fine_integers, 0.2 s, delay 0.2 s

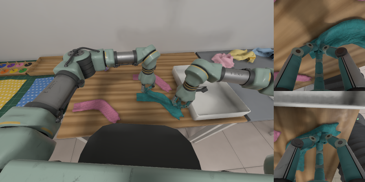R 408 -216 837, 0 0 -100, -94 34 0, 3, tips 0 -8 147, 8 6 148, -9 6 147. L 503 -33 836, 0 0 -100, 4 -100 0, 3, tips 0 7 147, 8 -6 147, -9 -6 147. Base. Head 3 52. Camera 102 2 1332, 62 3 -79, 5 -100 0
40798,-21562,83663,17959,-25734,-50,335,0,-832,14698,785,556,14757,-929,603,14723,50332,-3269,83623,-31390,-660,22,259,0,746,14675,819,-562,14732,-859,-603,14719,0,0,0,489,9002

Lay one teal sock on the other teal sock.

39170,-20712,81464,17964,-25734,-65,1036,0,941,13712,-1433,-823,13171,1186,-712,13254,48759,-2340,81419,-31387,-649,24,1065,0,-1042,13640,-1321,730,13139,1213,767,13116,1,7,0,483,9000
